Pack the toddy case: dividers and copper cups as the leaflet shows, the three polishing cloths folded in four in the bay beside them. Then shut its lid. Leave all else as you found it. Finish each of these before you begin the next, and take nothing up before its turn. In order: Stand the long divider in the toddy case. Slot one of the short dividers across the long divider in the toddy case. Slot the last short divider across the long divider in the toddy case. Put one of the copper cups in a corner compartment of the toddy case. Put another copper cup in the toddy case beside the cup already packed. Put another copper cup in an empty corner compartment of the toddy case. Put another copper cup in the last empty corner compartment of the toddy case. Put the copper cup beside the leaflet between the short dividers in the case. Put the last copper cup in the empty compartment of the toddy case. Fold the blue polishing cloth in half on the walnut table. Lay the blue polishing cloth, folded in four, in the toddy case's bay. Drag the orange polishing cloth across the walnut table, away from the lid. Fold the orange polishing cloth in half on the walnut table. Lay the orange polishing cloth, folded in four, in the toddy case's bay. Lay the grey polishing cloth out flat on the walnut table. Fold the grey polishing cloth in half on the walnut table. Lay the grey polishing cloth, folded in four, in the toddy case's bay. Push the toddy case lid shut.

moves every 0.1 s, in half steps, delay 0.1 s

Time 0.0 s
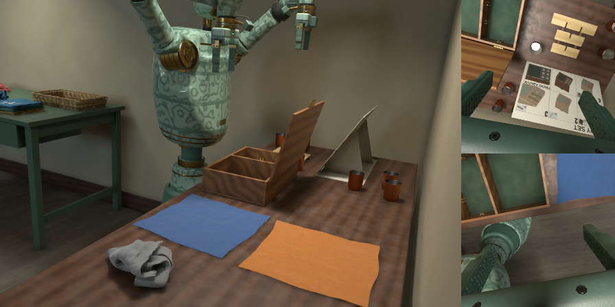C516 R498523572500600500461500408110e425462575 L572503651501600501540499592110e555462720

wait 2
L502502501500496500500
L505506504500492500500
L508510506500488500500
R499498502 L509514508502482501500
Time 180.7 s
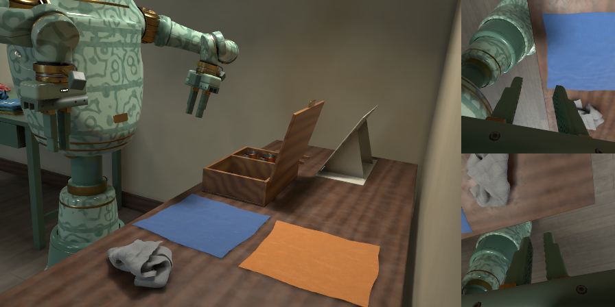C516 R423555431500600500453500412016e351494419 L473557548471594484562505422040e497509629

L440482447454532532500e495516503
L443472441449528533500e493518505
L448462435443522533500e493518505
L457450430437514533500e492520504
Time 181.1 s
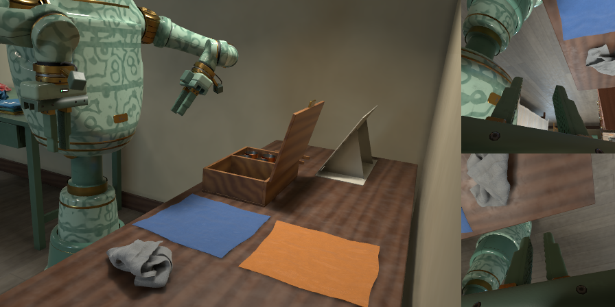C516 R423555431500600500453500412016e351494419 L461552536446575462545489412040e496512629

L473440424433502532500e490522505
L494434421431490528500e489522507
L518432421432478524500e489524507
L545434423436466519500e489524507
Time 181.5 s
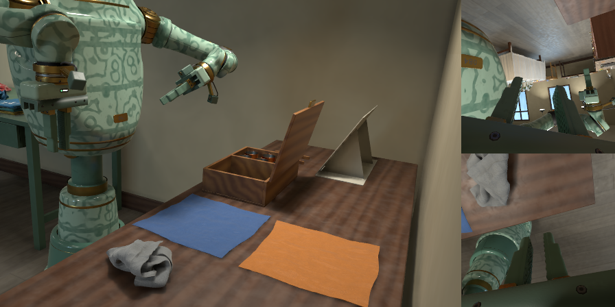C516 R423555431500600500453500412016e351494419 L459539520437538433554460426040e494516630

L574446429443452515500e488524508
L601464436453440510500e486524507
L624488450466432506500e486526504
L639514463483428501500e487524502
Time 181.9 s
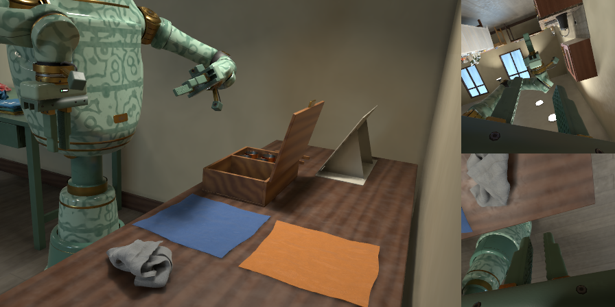C516 R423555431500600500453500412016e351494419 L477531507467507406578446468040e492521631

L646542480498426499500e490522499
L643564496514426499500e493518496
L632586512528432501500e496516492
L614598523540440502500e500510487
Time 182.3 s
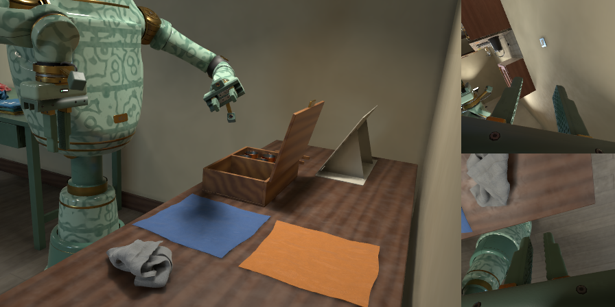C516 R423555431500600500453500412016e351494419 L506543505516515402584446505040e491525630

L593602529547450506500e504508480
L571600534553460511500e508502472
L547596537556470514500e510498469
L526588538558478515500e513496466
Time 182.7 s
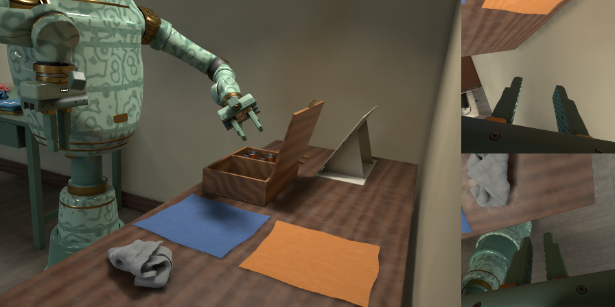C516 R423555431500600500453500412016e351494419 L522564511540549422584447510040e492525625

L509580539557486517500e514494465
L492570540555496518500e514492465
L481560541554502520500e513490466
L469550542553508521500e512490468
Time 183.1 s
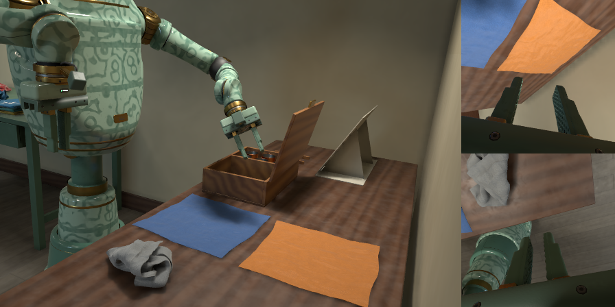C516 R423555431500600500453500412016e351494419 L521579520535579450590456495040e494524618

L463538540548512520500e512490468
L462528539544514522500e511490472
L462520536540518521500e509490474
L463512534536518520500e507490477
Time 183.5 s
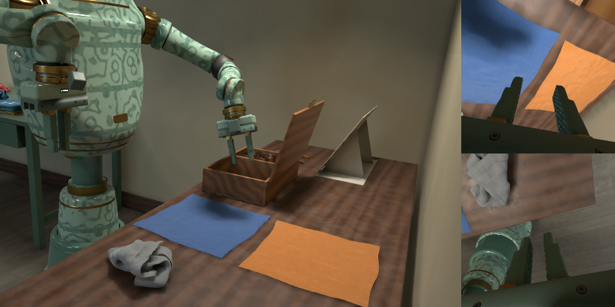C516 R423555431500600500453500412016e351494419 L514586528519595476593475473040e496522613

L464506530530518517500e507492480
L470502527525518516500e506492481
L473500522521518515500e506492484
L477498517517514511500e503494487
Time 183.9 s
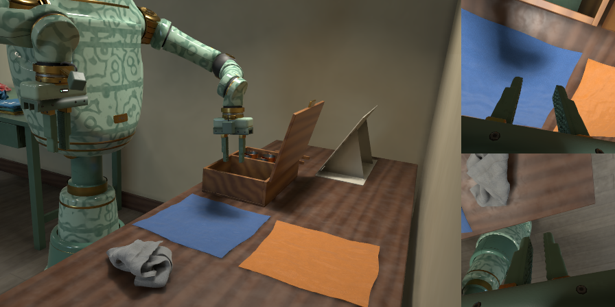C516 R423555431500600500453500412016e351494419 L508586534506600493590492458040e497521609

L483498514513510509500
L489496509509508508500
L492496506506506505500
hold
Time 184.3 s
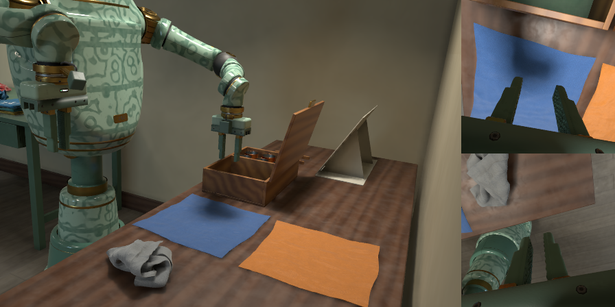C516 R423555431500600500453500412016e351494419 L505586536500600500588500452040e498520607

hold
hold
R506506508500494500500 L500504500
R514512514500488500504 L500510500
R522520524500480500500 L500516500
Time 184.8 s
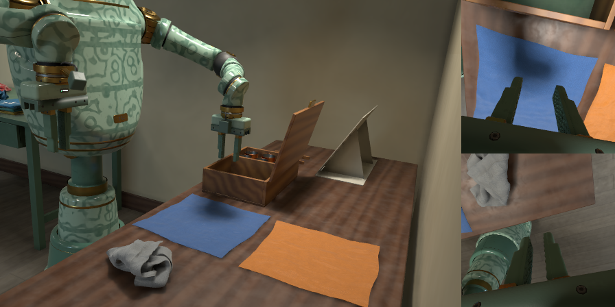C516 R424556432500600500455500411016e353495419 L505586536500600500587500452040e498520607

R529526530500474500506 L502518501500500500503
R535532535500468500500 L500520503
R540534539500466500503 L500524503
R540536542500464500500 L500526503
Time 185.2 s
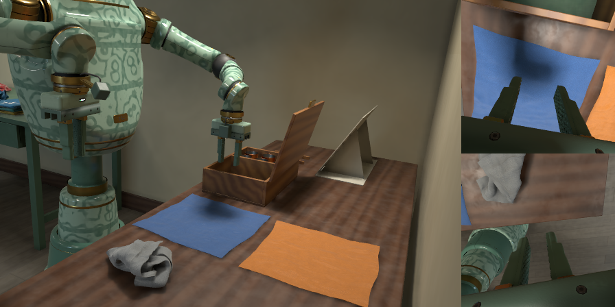C516 R430561438499600500473500404025e362500418 L505590536500600500587500451043e497522607

R540536542498464499503 L502524501498500499503
R540534539498464499500 L500524500
R540534539500464500503 L499524502
R542536541501464498500 L500524503
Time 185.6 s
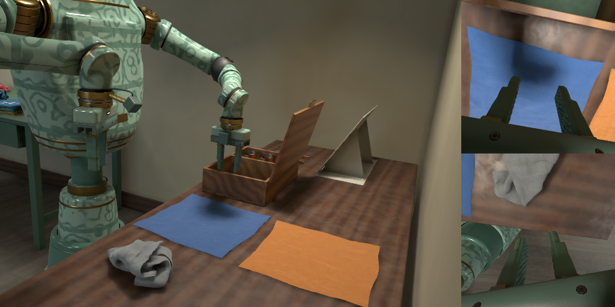C516 R439569447499600500499500400031e374507418 L505596536500600500587500451046e495525606

R542536541501466498503 L502524501
R540536542500466500500 L499524502
R539534541498464499500 L499524502500500500504
R540534539498464499500 L502524501
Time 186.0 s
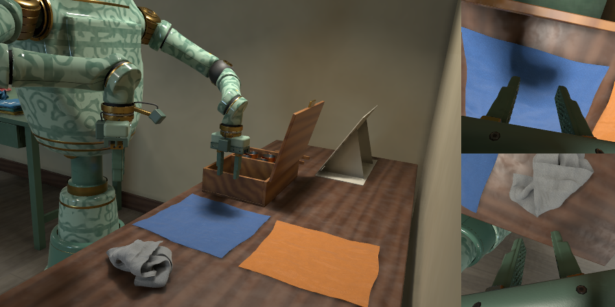C516 R448577455499600500524501403034e385514421 L505601537500600500587500451047e494528606

R542536541501464498505 L500526500
R542536541501464498500 L499526502
R540536542500464500503 L499524502
R540536542498464499500 L500524500
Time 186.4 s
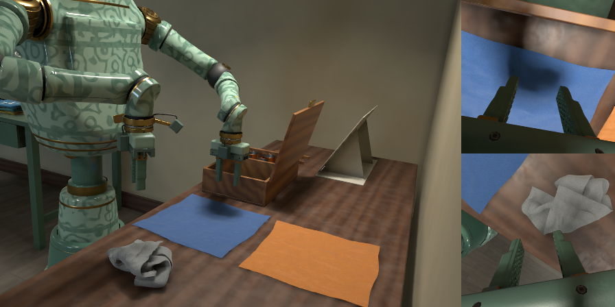C516 R456584464499600500549501413042e396521427 L505607537500600500587500451050e493530605

R542536541500466497503 L500524500
R542534541501466498500 L500524500
R540534539500464500503 L499524502
R540536542498464499500 L500524503
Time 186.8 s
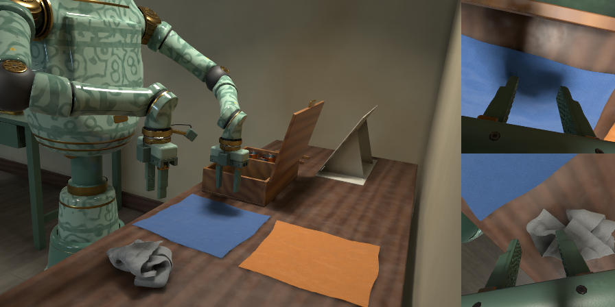C516 R465592472499600500569501428048e406527434 L505612537500600500587500451050e491533603

R542538541500466497500 L500524500
R535542535501470498500 L500524500
R528552529500474500500 L500524500
R519568518498482499500 L499524502
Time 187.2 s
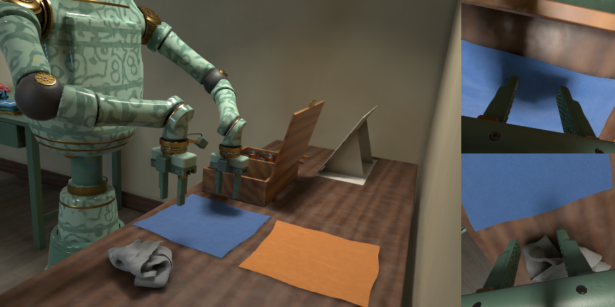C516 R472599480500600500583501444048e412531441 L505616537500600500587500451050e490535602

R511580509500492497503 L499524502
R503580503 L498522499
R500570500 L498518499
R500554497 L500512500
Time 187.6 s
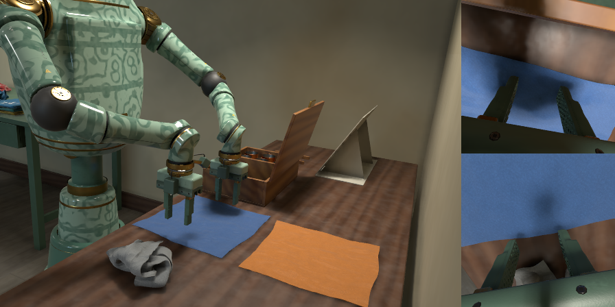C516 R475615482500600500588500452051e414538449 L505622537500600500587500451050e488537601

R500536500 L502508501500498500500
R500518500
hold
hold
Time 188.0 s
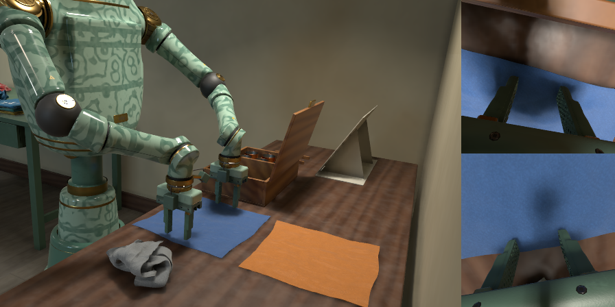C516 R475624482500600500587500451051e414541453 L505624537500600500588500452050e488538600

hold
L499500502
R499502502 L499504502
R498504499 L498506499
R498506499 L498504499
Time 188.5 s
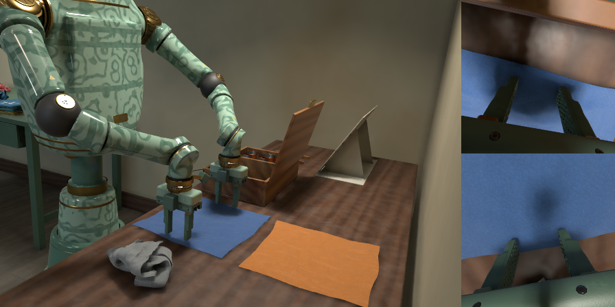C516 R475624482500600500587500451051e414542453 L505624537500600500588500452050e487538600

R500506500 L500504500
R499506502 L500506500
R499504502 L500506500
R500504500 L500504500
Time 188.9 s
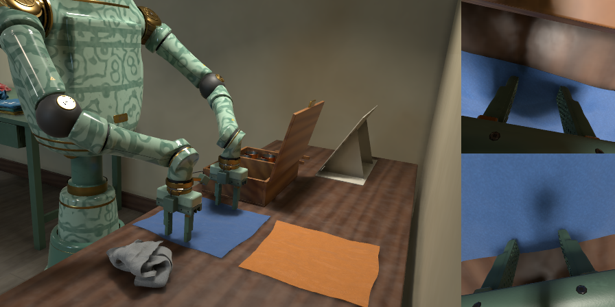C516 R475625482500600500587500451051e414542453 L505625537500600500588500452050e487539599

R500504500 L499504502
R500506500 L499504502
L499504502
hold
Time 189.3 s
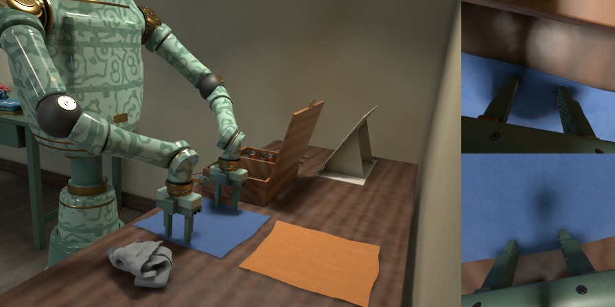C516 R475626482500600500587500451051e414542454 L505626537500600500588500452050e487539599

R500500500500500500497
hold
hold
hold
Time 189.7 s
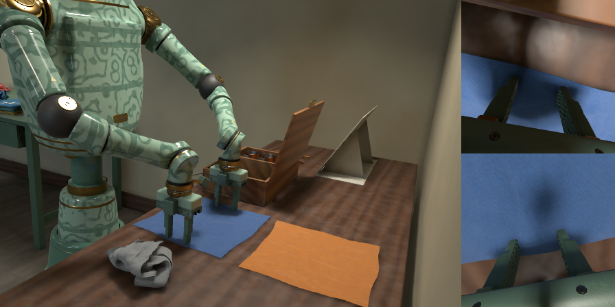C516 R475626482500600500587500451048e414542454 L505626537500600500588500452050e487539599

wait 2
R499502502 L500504500
R497504500500500500503
L499504502500500500497
R500504500 L499504502500500500490
R500506500500500500497 L500504500498500499490
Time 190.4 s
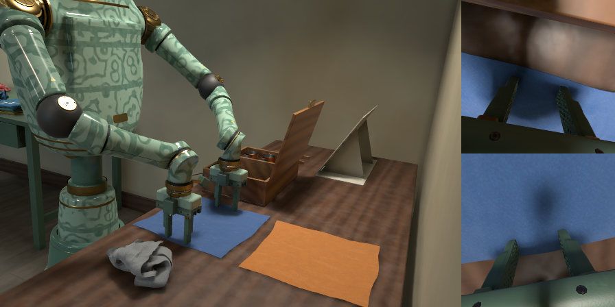C516 R475627482500600500587500451051e414543454 L505626537500600500588500452040e487539599

L500506500498500499509
hold
R498504499500500500495 L499504502500500500494
hold
